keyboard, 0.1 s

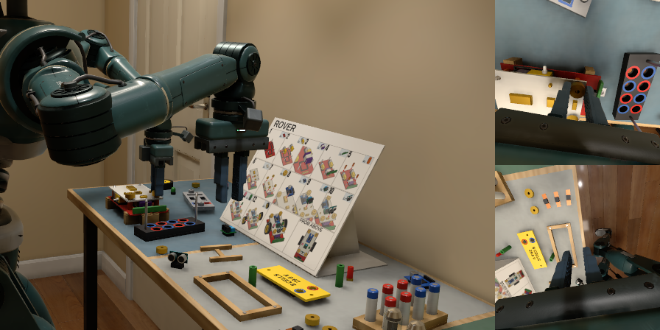R -16 251 981, 0 100 0, -82 0 -57, 19. L -209 396 1552, 0 100 0, 41 0 -91, 23. Base. Camera 471, 1 20 98, 100 -5 0

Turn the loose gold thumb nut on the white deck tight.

L> x11
